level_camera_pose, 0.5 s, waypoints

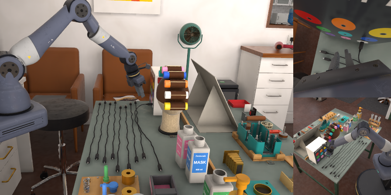R -14 457 1394, 32 92 22, 58 0 -82, 19. Base. Camera 545, 1 32 95, 100 -4 0
R497614598532592522558500418019 B500500500

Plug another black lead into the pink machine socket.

R489619618514592536593500464019
